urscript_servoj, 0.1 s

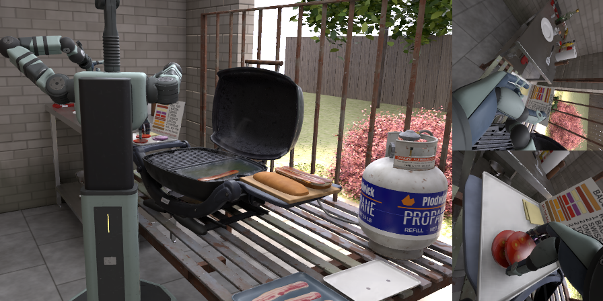R joints 105 8 55 90 57 23 1, 567 -59 298, 2 0 -100, 99 -15 2, 74, tips 13 -4 105, 18 83 106, 3 81 105, -10 78 102. L joints 148 55 75 139 60 12 113, 466 117 658, 68 -73 1, -48 -43 77, 39, tips 12 -4 104, 13 -74 105, 6 -37 62, -8 -34 55. Torso joints 780. Base. Camera -1722 -305 772, 97 -9 -24, -9 -100 2
servoj([1.8344, 0.1387, 0.9556, 1.5716, 0.9950, 0.4039, 0.0125]) # right
rq_move(22) # right
set_thumb([0.013, -0.004, 0.105]) # right
set_index([0.018, 0.083, 0.106]) # right
set_middle([0.003, 0.081, 0.105]) # right
set_ring([-0.010, 0.078, 0.102]) # right
servoj([2.5857, 0.9534, 1.3120, 2.4336, 1.0557, 0.2067, 1.9760]) # left
rq_move(131) # left
set_thumb([0.012, -0.004, 0.104]) # left
set_index([0.013, -0.074, 0.105]) # left
set_middle([0.006, -0.037, 0.062]) # left
set_ring([-0.008, -0.034, 0.055]) # left
set_torso([0.780])
set_base([0.000, 0.000, 0.0000])

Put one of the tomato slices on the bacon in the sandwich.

servoj([1.8967, 0.1572, 0.9797, 1.6155, 1.0290, 0.3652, 0.0208]) # right
rq_move(70) # right
set_thumb([0.013, 0.001, 0.106]) # right
set_index([0.018, 0.082, 0.106]) # right
set_middle([0.003, 0.079, 0.105]) # right
set_ring([-0.010, 0.076, 0.102]) # right
servoj([2.5862, 0.9530, 1.3121, 2.4342, 1.0560, 0.2067, 1.9770]) # left
set_thumb([0.012, -0.003, 0.105]) # left
set_index([0.013, -0.075, 0.105]) # left
set_base([0.000, 0.000, -0.0001])
